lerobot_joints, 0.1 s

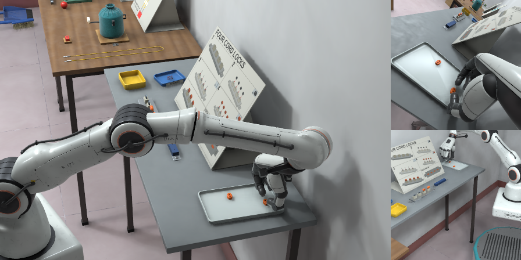R joints 37 54 46 -6 118 -154, 645 -299 15, 0 1 -100, 24 97 0, 10, tips 24 44 155, 26 89 156, 8 62 106, -14 57 94, -30 55 85. Torso joints 342. Base. Camera -268 -1226 1077, 49 68 -55, 82 -58 1
{"j1.pos": 37.1, "j2.pos": 53.7, "j3.pos": 46.3, "j4.pos": -5.7, "j5.pos": 117.7, "j6.pos": -154.3, "grip.pos": 8, "thumb_x.pos": 24.1, "thumb_y.pos": 43.9, "thumb_z.pos": 154.8, "index_x.pos": 25.8, "index_y.pos": 89.3, "index_z.pos": 156.4, "middle_x.pos": 7.6, "middle_y.pos": 61.7, "middle_z.pos": 105.7, "ring_x.pos": -13.6, "ring_y.pos": 57.3, "ring_z.pos": 94.2, "little_x.pos": -30.2, "little_y.pos": 55.5, "little_z.pos": 84.6, "t1.pos": 342.0, "forward.pos": 0.0, "left.pos": 0.0, "turn_left.pos": 0.0}

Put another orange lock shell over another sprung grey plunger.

{"j1.pos": 37.1, "j2.pos": 53.4, "j3.pos": 47.5, "j4.pos": -5.1, "j5.pos": 116.5, "j6.pos": -154.4, "grip.pos": 7, "thumb_x.pos": 24.0, "thumb_y.pos": 44.0, "thumb_z.pos": 154.8, "index_x.pos": 25.8, "index_y.pos": 89.5, "index_z.pos": 156.4, "middle_x.pos": 8.3, "middle_y.pos": 61.7, "middle_z.pos": 105.8, "ring_x.pos": -13.7, "ring_y.pos": 57.4, "ring_z.pos": 94.4, "little_x.pos": -29.9, "little_y.pos": 55.5, "little_z.pos": 84.8, "t1.pos": 342.0, "forward.pos": 0.0, "left.pos": 0.0, "turn_left.pos": 0.0}
